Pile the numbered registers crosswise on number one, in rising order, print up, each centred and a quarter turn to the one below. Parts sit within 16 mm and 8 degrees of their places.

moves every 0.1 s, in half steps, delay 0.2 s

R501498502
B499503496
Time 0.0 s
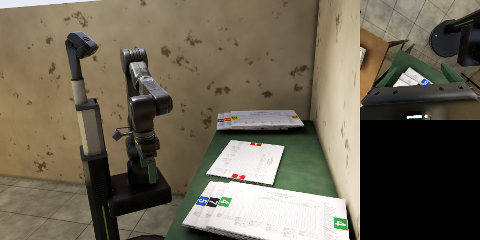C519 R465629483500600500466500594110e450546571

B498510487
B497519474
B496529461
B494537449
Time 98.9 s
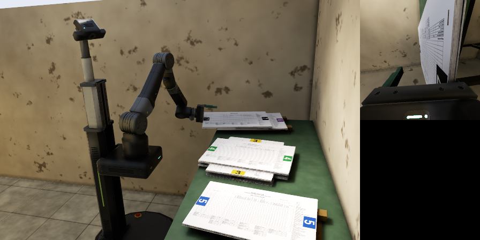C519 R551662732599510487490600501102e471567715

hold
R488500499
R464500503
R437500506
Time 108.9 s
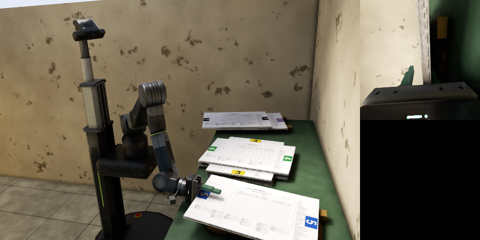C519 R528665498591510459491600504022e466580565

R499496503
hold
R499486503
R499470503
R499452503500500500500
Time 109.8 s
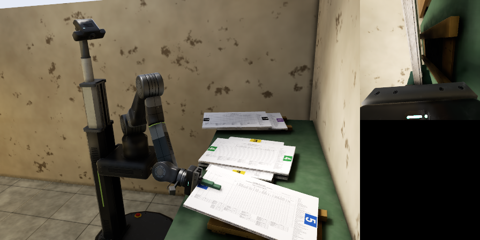C519 R528656498590517459485599507010e463572571

R501476502
hold
hold
R498490501494500492500
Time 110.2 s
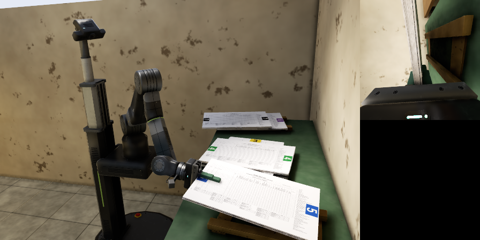C519 R528650498590515459487599507010e462568574

hold
hold
hold
R498490516496492491500
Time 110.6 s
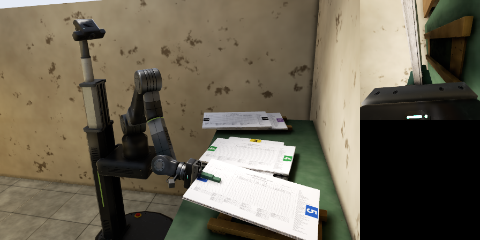C519 R528650498590515459486599506010e462567574

R500488530496484491500
R501486543496476491500
R500484550496472491500
R504484555497468493500
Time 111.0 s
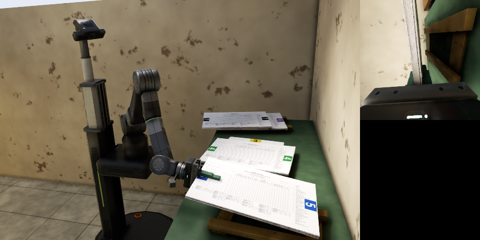C519 R528650502593516468485599505010e460567573

R507482556497468493500
R510484557496468491500
R511482556498468490500
R516484556499468492500
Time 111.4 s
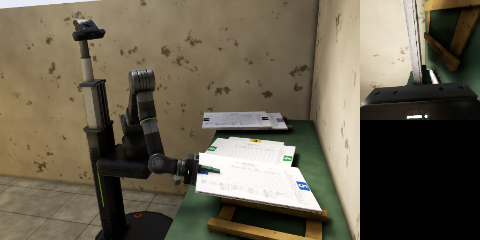C519 R529648514598518494482598501010e455567572

R519484557499468492500
R523484558500468491500
R523484558500468491500
R526484559500468491500
